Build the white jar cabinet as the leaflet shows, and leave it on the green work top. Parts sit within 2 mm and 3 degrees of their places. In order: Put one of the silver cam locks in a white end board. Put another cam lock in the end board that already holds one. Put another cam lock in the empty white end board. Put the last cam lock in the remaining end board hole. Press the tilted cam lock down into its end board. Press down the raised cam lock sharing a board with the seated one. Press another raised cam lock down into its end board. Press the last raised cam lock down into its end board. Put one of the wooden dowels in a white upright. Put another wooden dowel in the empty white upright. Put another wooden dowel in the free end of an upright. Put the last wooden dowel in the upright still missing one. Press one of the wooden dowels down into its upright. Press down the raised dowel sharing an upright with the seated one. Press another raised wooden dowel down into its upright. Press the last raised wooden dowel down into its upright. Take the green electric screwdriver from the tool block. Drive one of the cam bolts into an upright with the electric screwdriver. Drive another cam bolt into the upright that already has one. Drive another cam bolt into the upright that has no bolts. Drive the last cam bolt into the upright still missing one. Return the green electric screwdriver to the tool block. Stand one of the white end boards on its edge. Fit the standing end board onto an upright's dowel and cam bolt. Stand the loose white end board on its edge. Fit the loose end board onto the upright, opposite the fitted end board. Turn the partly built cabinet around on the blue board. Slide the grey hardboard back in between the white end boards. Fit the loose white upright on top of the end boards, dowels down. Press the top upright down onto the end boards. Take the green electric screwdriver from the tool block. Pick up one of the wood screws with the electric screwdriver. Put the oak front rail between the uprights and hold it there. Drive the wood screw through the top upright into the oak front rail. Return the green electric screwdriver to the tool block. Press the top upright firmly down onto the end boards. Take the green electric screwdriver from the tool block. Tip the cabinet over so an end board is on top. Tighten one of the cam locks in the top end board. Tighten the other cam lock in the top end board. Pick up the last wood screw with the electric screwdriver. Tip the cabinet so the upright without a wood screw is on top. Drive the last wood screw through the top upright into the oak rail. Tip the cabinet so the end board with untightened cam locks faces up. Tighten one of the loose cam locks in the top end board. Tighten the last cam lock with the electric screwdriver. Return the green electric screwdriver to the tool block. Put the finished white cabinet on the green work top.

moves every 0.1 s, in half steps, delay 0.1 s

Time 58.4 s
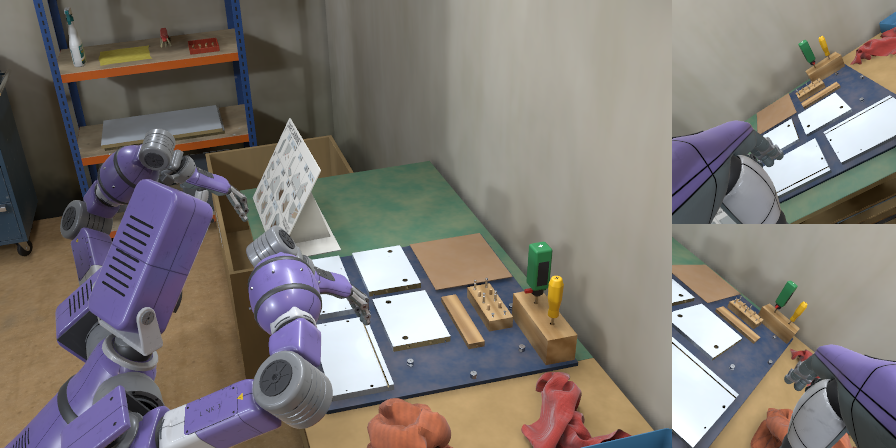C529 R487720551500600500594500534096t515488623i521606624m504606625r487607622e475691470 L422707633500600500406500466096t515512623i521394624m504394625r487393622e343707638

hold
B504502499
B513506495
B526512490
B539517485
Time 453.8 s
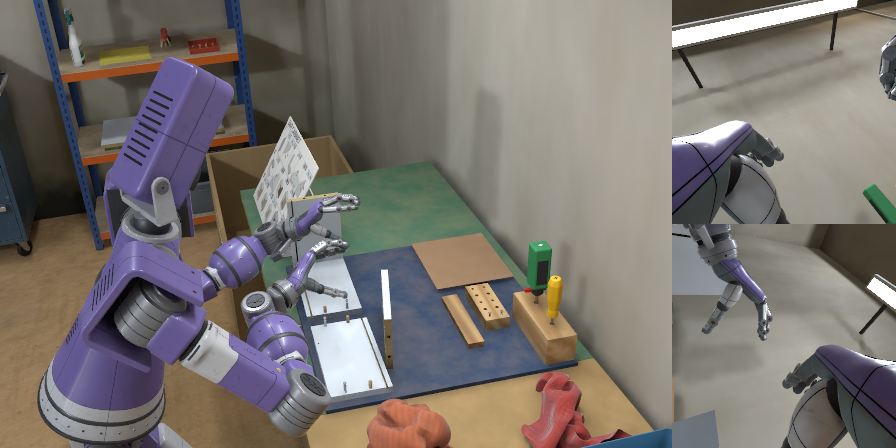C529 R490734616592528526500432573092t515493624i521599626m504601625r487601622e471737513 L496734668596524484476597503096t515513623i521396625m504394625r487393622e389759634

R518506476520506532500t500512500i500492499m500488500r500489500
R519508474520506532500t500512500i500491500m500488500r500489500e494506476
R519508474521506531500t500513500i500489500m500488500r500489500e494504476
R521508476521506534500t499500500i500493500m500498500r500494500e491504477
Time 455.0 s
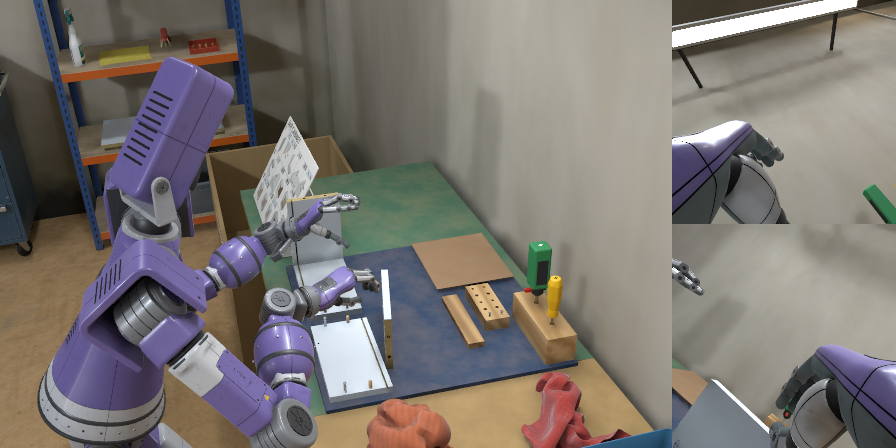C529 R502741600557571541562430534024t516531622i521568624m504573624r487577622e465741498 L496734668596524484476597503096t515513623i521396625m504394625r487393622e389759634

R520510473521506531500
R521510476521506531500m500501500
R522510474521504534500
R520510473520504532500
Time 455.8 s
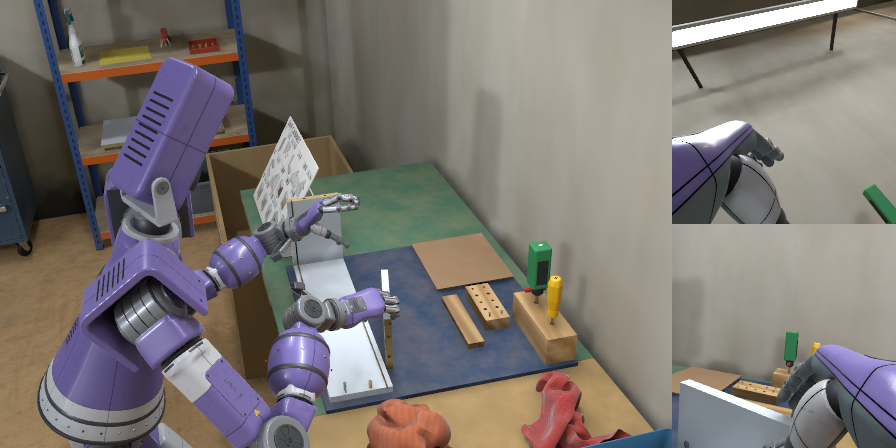C529 R509745590525576560591460512043t515518625i521576625m504576625r487577622e462739486 L496733668596524484476597504096t515513623i521396625m504394625r487393622e389759634

R520512473520506532500
R519514474521506534500
R522512474523506532500
R521512476520506530500
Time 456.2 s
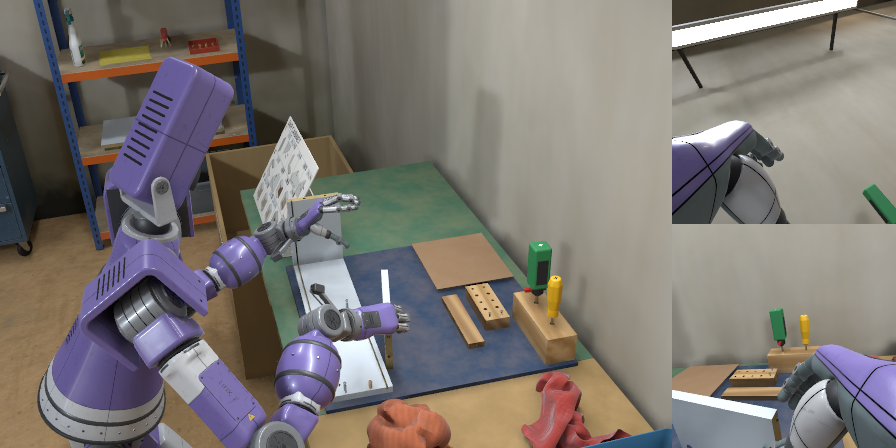C529 R513748585510570571598483503043t515518625i521576625m504576625r487577622e461736480 L496734668596524484476597503096t515513623i521396625m504394625r487393622e389759634

R515510479515504526500
R511508483512504520500
R508504491507502511500
hold
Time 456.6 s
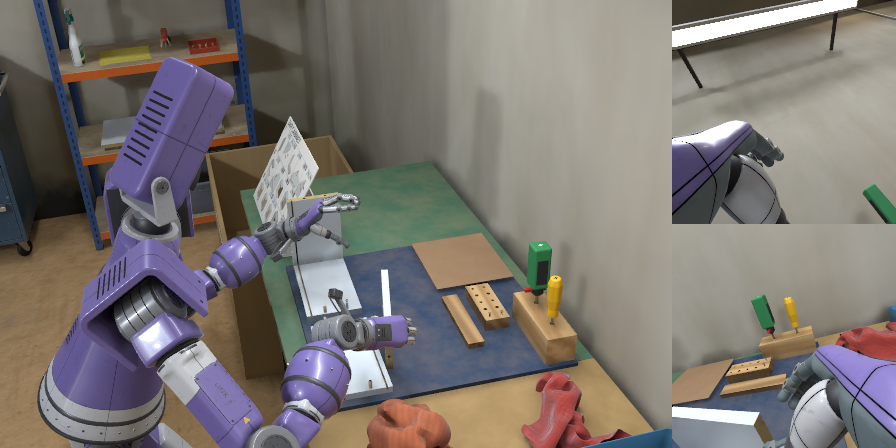C529 R515749581502564577600498499043t515518625i521576625m504576625r487577622e460734476 L496734668596524484476597503096t515513623i521396625m504394625r487393622e389759634

R500500500500500500500
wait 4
R498502499
hold
hold
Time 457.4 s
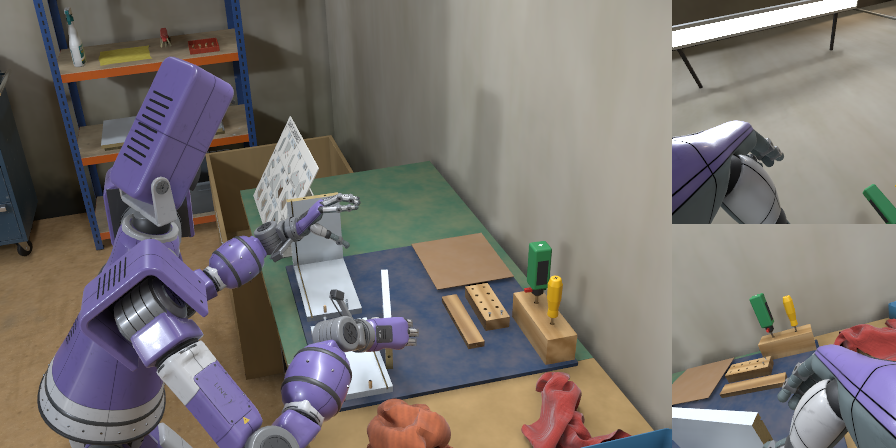C529 R515750581501563578600500499043t515518625i521576625m504576625r487577622e460734476 L496734668596524484476597503096t515513623i521396625m504394625r487393622e389759634

hold
R498510514
R495522530
R497534544e505524538
R501538548
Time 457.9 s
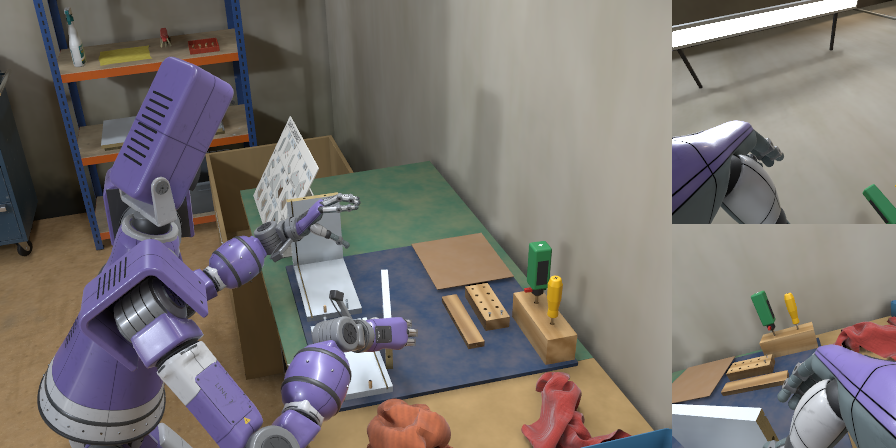C529 R515751582501563578600500499044t515518625i521576625m504576625r487577622e459736478 L496733668596524484476597504096t515513623i521396625m504394625r487393622e389759634

R502540551
R500540550
R499534541
R500524528
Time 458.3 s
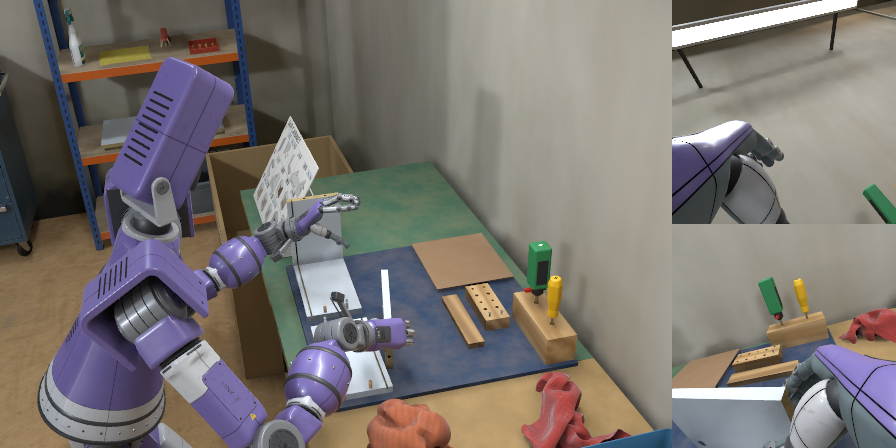C529 R515760594501563578600500499044t515518625i521576625m504576625r487577622e460742488 L496734668596524484476597503096t515513623i521396625m504394625r487393622e389759634

R500512516
hold
R500500500
Rt500504500i500497500m500497500r500497500
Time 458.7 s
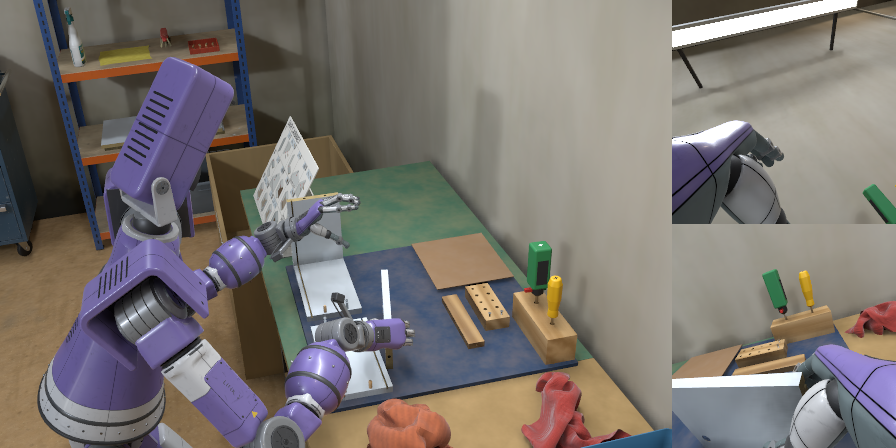C529 R515763598501563578600500499044t515518625i521576625m504576625r487577622e459744492 L496733668596524484476597503096t515513623i521396625m504394625r487393622e389759634

Rt500506500i500495500m500495500r500494500
hold
Rt499505500i500495500m500495500r500494500
Rt499505500i500495500m500495500r500494500
Ri500495500m500495500r500494500
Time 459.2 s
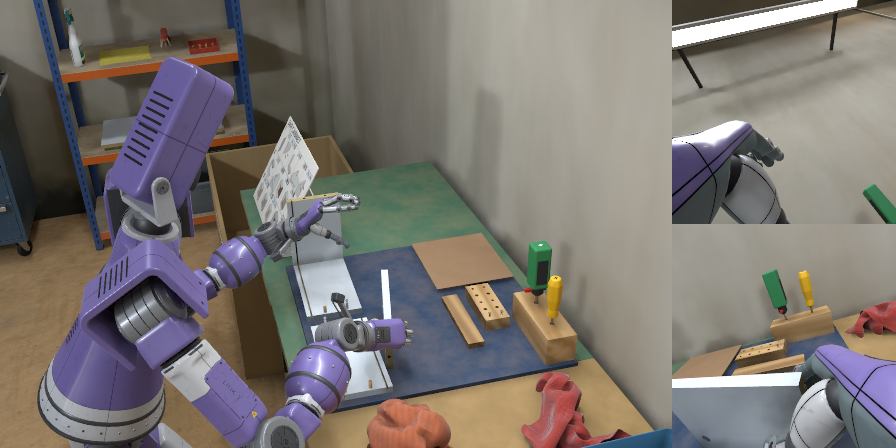C529 R515763598501563578600500499032t515523625i521571625m504571625r487571622e459744492 L496734668596524484476597503096t515513623i521396625m504394625r487393622e389759634

Rt500505500i500495500m500495500r500494500
Rt500505500i500495500m500495500r500494500
Rt500505500i500495500m500495500r500494500
Rt500505500i500495500m500495500r500494500
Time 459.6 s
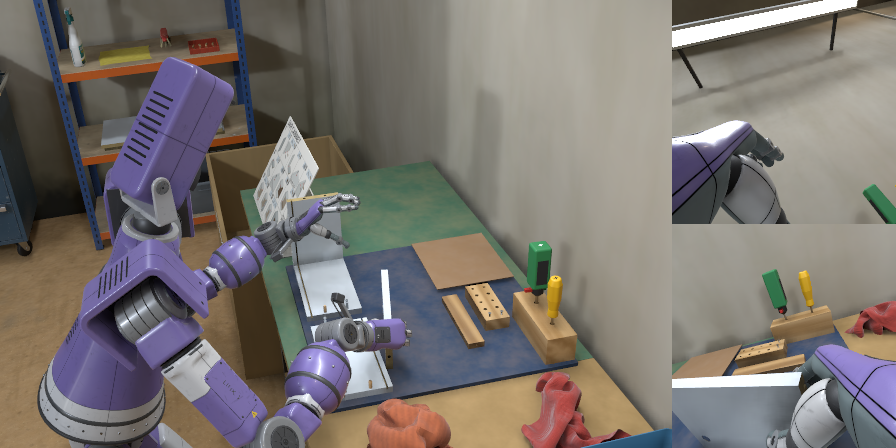C529 R515763598501563578600500499020t515529625i521565625m504565625r487563622e459744492 L496734668596524484476597503096t515513623i521396625m504394625r487393622e389759634

Rt500505500i500495500m500495500r500499499
Rt500500499i500495500m500495500
Rt500503499i500499500m500499500r500498499
Rt502522492i500490496m500495497
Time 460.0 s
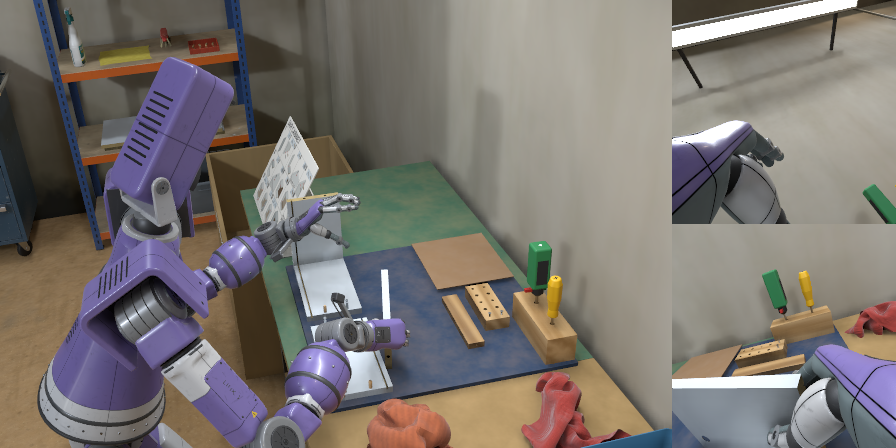C529 R515763598501563578600500499013t515532625i521560626m504560626r487560622e459744492 L496734668596524484476597503096t515513623i521396625m504394625r487393622e389759634

Rt505541480i499480491m500491495r501495498
Rt508550468i499472485m501486492r501492497
Rt507548469m501485492
Rt507547470i499471484
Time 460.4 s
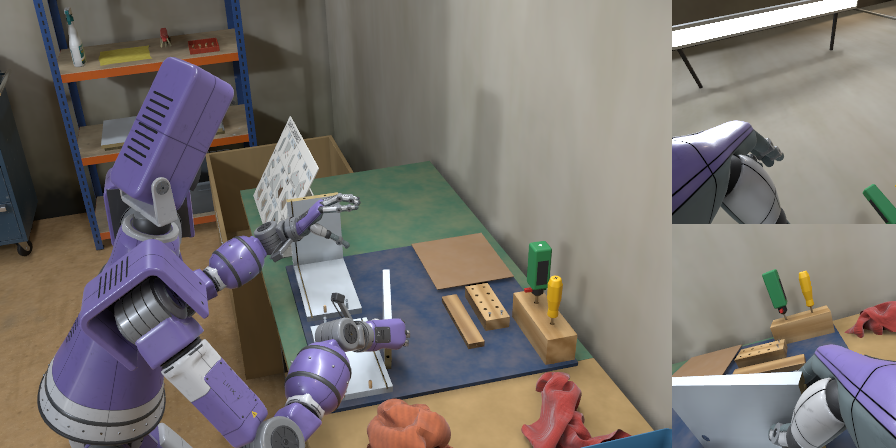C529 R515763598501563578600500499009t515535624i520560625m504560625r487559621e459744492 L496734668596524484476597503096t515513623i521396625m504394625r487393622e389759634

Ri499470484
hold
hold
R500476500
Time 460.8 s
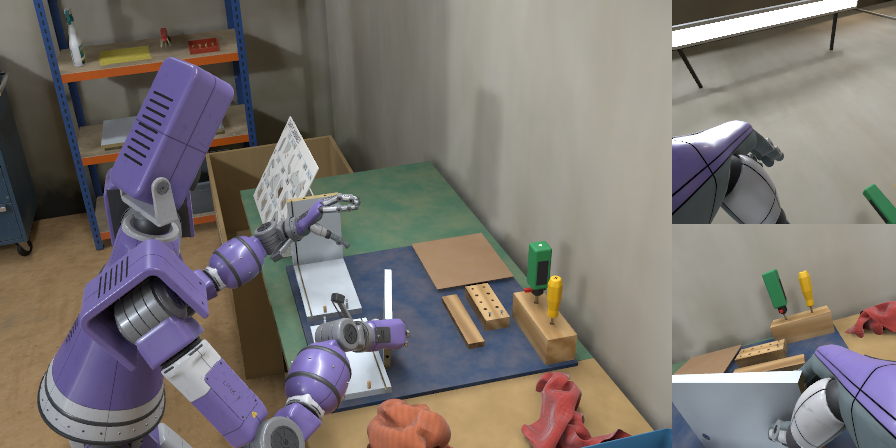C529 R515763598501563578600500499009t516535624i521560625m504559625r487558621e459744492 L496734668596524484476597503096t515513623i521396625m504394625r487393622e389759634

R499448502498498499500
R496422505497496495500e534470497
R492406509495492493500
R491394514492488488500
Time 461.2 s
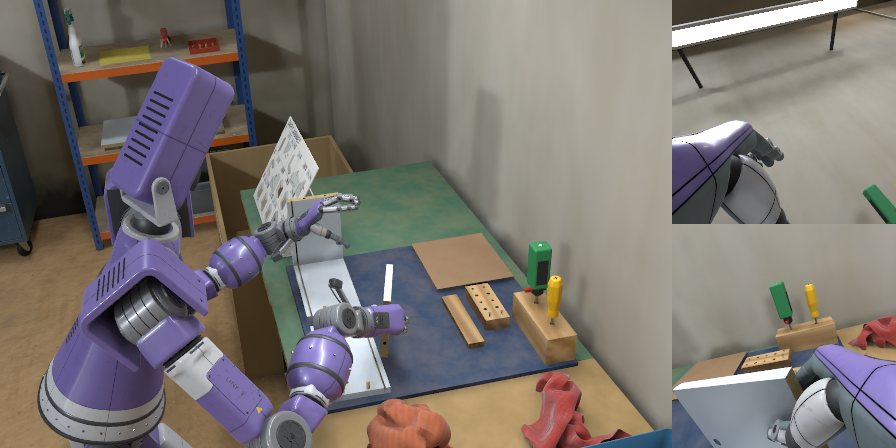C529 R515755598501564577600498500009t517535624i521560625m504558624r488556620e463741492 L496734668596524484476597503096t515513623i521396625m504394625r487393622e389759634

R489392517489484485500
R483400523487480481500e553444518
R478422526484476479500
R478452529482476477500
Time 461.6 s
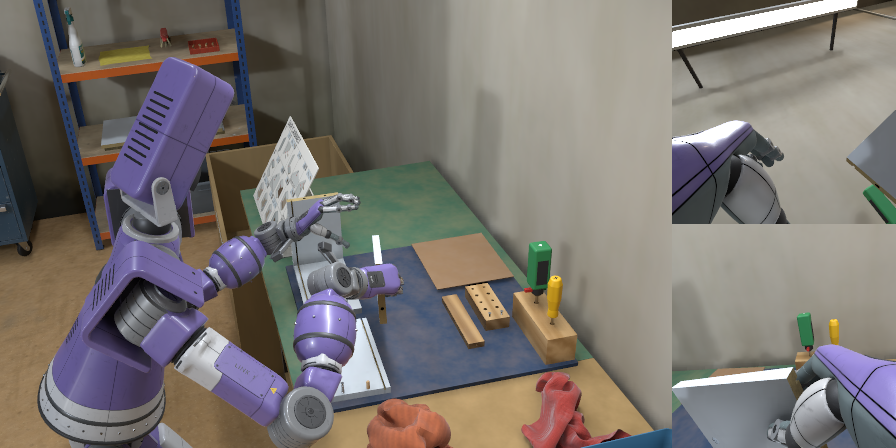C529 R511732602500571570598487514009t517535624i521560625m504558624r488556620e473731495 L496734668596524484476597503096t515513623i521396625m504394625r487393622e389759634

R480476527482476477500t504547470m501487494r501496499
R480492527482476477500
R478494529482474477500
R477496528482474477500
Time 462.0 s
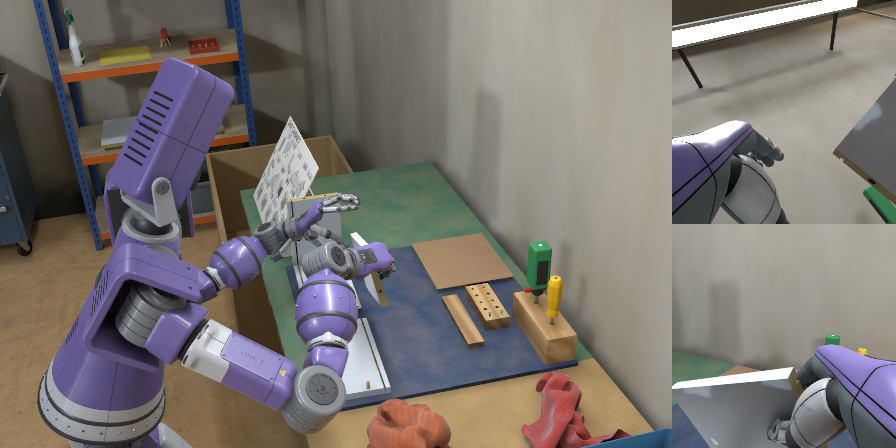C529 R507727608501580559591474534009t517535624i521560625m505558624r488557621e479723499 L496734668596524484476597503096t515513623i521396625m504394625r487393622e389759634

R478496526482476477500r500494498
R477496528482476477500
R478498529482476477500
R478498529482476477500
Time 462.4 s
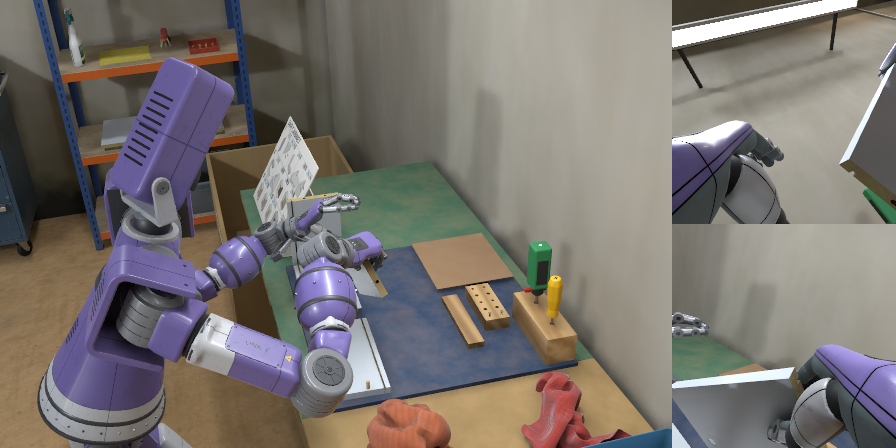C529 R502727613505588548578466553009t517535624i521559625m506558624r487557621e483719504 L496734668596524484476597503096t515513623i521396625m504394625r487393622e389759634

R477496528482476477500
R477496528482476477500
R477498528482474477500t503547470m499487494r501493497e514466527
R477498528482476477500e514464527
